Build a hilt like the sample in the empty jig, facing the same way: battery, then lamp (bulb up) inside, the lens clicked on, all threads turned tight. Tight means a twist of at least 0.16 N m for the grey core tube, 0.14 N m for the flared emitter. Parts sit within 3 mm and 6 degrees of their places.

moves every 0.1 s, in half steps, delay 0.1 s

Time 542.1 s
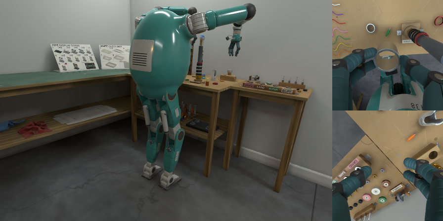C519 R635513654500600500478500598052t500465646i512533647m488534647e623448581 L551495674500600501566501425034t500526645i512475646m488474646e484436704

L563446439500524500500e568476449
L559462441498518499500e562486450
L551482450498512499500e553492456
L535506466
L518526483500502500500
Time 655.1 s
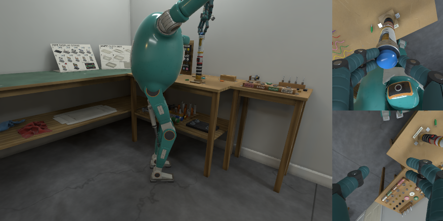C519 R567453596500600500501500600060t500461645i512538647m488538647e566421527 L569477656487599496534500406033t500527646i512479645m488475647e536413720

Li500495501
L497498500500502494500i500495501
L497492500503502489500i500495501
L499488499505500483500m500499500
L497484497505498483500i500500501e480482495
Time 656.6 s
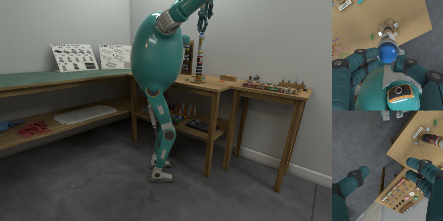C519 R567453597500600500501500600060t500461645i512538647m488538647e565420526 L568472656500600500534500406026t500522646i512478646m488479647e531410720

Lt500494500i500505500m500506500
Lt500494500i500505500m500506500
Lt500495500i500505500m500506500
Lt500494500i500505500m500506500
Lt500494500i500505500m500506500
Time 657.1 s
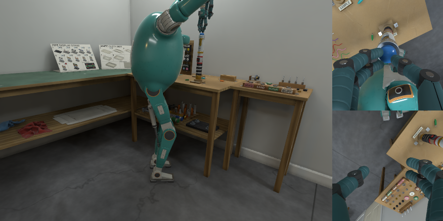C519 R567453597500600500501500600060t500461645i512538647m488538647e565420526 L568472656500600500534500406009t500513646i512486647m488488647e531410720

Lt500494500i500505500m500506500
Lt500495500i500505500m500506499
Li500505500
Li500505500
Lt500497498i500502499m500503499
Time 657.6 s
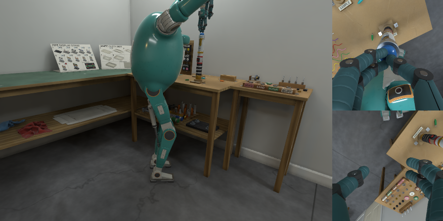C519 R567453597500600500501500600060t500461645i512538647m488538647e565420526 L568472656500600500534500406000t500506646i512493647m488495647e531410720

Lt500494497i500503498m500505498
Lt500490495i500506497m500508497
L500502500t500495498i500502499m500505498
L500508500t500498499i500501500m500502499
L501516501m500502499
L501520501
L500528503t500494497i500504498m500506498
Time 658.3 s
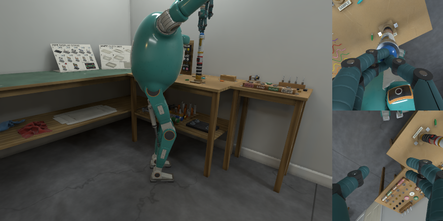C519 R567453596500600500501500600060t500461645i512538647m488538647e565420526 L569473656501600500534500406000t500504644i512494646m488496646e531410720

L500534503t500490495i500507496m500509496
L500540503t500489495i500508496m500510496
hold
L500538506m500509498
hold
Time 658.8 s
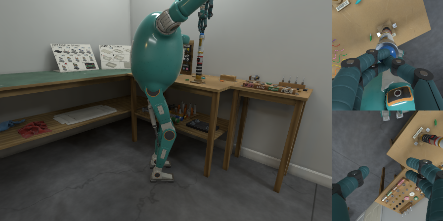C519 R567453596500600500501500600060t500461645i512538647m488538647e565420526 L569473655502600499534498406000t500502643i512496645m488497644e531410720

hold
L500524506
L500512506
L499500504
L497492503t500491496
L499492501t500499498i500499499m500500499
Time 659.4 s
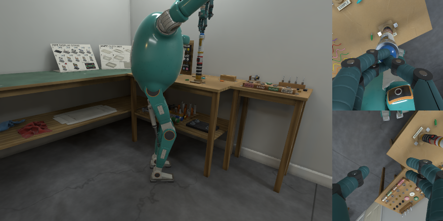C519 R567453596500600500501500600060t500461645i512538647m488538647e565420527 L569473656500600500534500406000t500502644i512496645m488497645e532411720

Lt500514501i500487501m500487500
L500498500t500524502i500479502m500479501
Lt500523502i500480502m500478501
hold
hold
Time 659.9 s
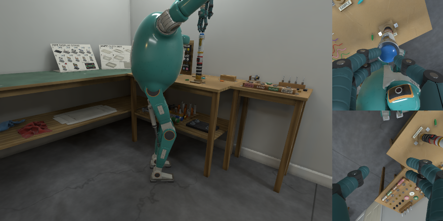C519 R567453596500600500501500600060t500461645i512538647m488538647e565420526 L568472656501600500534500406026t500522646i512479647m488480647e531410720

L500502500
L500504500
L501514499e503498497
L503522497e506502497
L503524497e507504498
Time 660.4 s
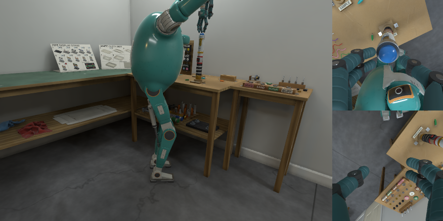C519 R567453597500600500501500600060t500461645i512538647m488538647e565420526 L568473656500600500534500406038t500528645i512473647m488473646e531410720

L501522499e506504500
L500512500
hold
hold
Lt500496500i500505500m500504500
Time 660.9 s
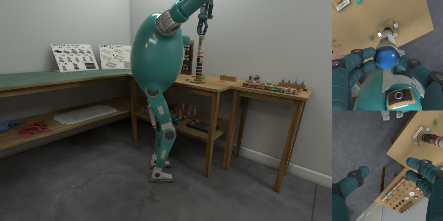C519 R567453597500600500501500600060t500461645i512538647m488538647e565420527 L569477656500600500534500406038t500528645i512473647m488473646e532411720

Lt500495500m500505500
Lt500495500i500506500
Lt500495500i500505500m500499500
Lt500498499i500502499m500501499
Lt500494498i500505498m500505499
Lt500490496i500509497m500509498
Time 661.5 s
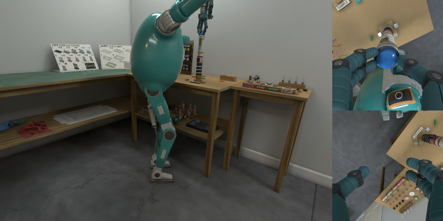C519 R567453597500600500501500600060t500461645i512538647m488538647e565420527 L569477656500600500534500406029t500523645i512477647m488476646e532411720

Lt500488496i500511497m500510498
Lt500488496
hold
L500498500
hold
Lm500510497
L500500500500500500500
hold
Lt500489497i500509497m500509498
Lt500495499i500504499m500504499
Lt500501500i500499500m500499500
Lt500502500i500498500m500498500
Lt500503500i500497500m500497500
Lt500503500i500496500m500497500
Lt500503500i500496500m500499500
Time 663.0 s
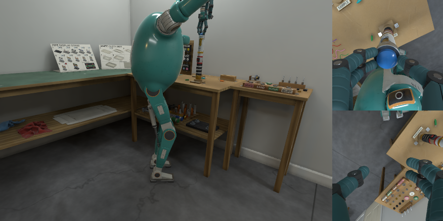C519 R567453596500600500501500600060t500461645i512538647m488538647e565420527 L569477656500600500534500406032t500525645i512476647m488475646e532411719

Lm500499500
Li500499499
L500486500t500501500
L500466500
L496446496500502500500
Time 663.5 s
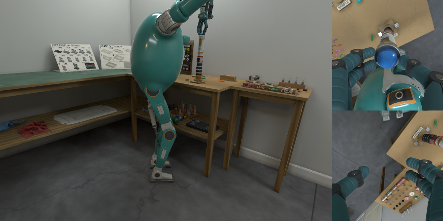C519 R567453597500600500501500600060t500461645i512538647m488538647e565420527 L569476656500600500534500406038t500528645i512473647m488473647e532411719

L493436490500508500500t500502500i500499500m500498500
L485432478500514500500t500510500i500490500m500490500
L478430462500518500500t500511500i500490500m500489500e491470466
L475440460500516500500e494472466
L480458469501510501500i500496500m500496500e498482476
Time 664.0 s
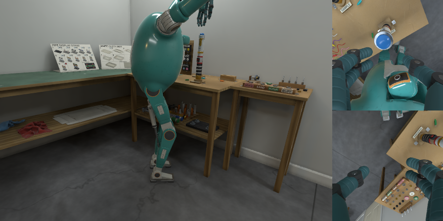C519 R567453597500600500501500600060t500461645i512538647m488538647e566420527 L566459651500600500525500403052t500535646i512466646m488466647e529406715

L488476483
L497494494
hold
hold
hold
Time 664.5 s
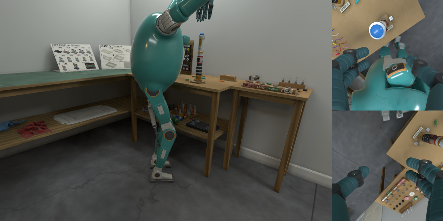C519 R567453597500600500501500600060t500461645i512538647m488538647e565420527 L563453647500600501521501402059t500539645i512462646m488462647e529403712

E495512
L500500500 E484537
E471565
E464581
E467575
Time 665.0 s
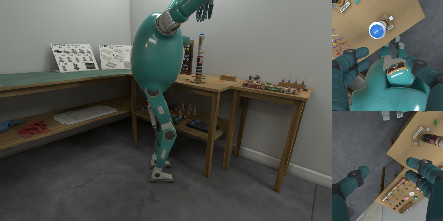C519 R567453597500600500501500600060t500461645i512538647m488538647e565420527 L563453647500600501521501402059t500539645i512462646m488462647e529403712

E478549
hold
hold
hold
hold
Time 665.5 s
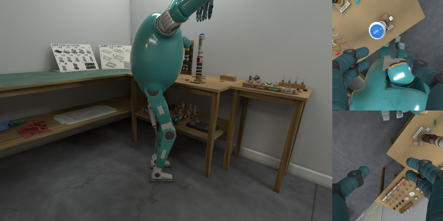C519 R567453597500600500501500600060t500461645i512538647m488538647e565420527 L563453647500600501521501402059t500539645i512462646m488462647e529403712

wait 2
E502497
E512482
E525460
E534445
E530451
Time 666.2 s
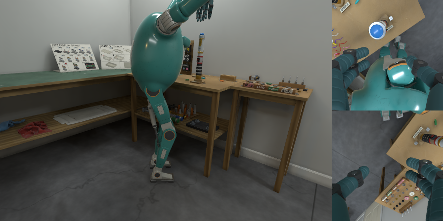C519 R567453597500600500501500600060t500461645i512538647m488538647e565420527 L563453647500600501521501402059t500539645i512462646m488462647e529403712

hold
hold
hold
hold
hold
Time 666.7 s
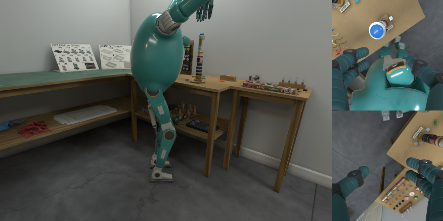C519 R567453597500600500501500600060t500461645i512538647m488538647e565420527 L563453647500600501521501402059t500539645i512462646m488462647e529403712

hold
hold
hold
hold
hold
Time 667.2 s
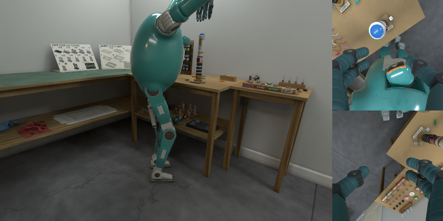C519 R567453597500600500501500600060t500461645i512538647m488538647e565420527 L563453647500600501521501402059t500539645i512462646m488462647e529403712

hold
hold
hold
hold
hold
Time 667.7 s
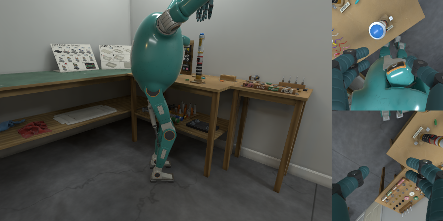C519 R567453597500600500501500600060t500461645i512538647m488538647e565420527 L563453647500600501521501402059t500539645i512462646m488462647e529403712

done
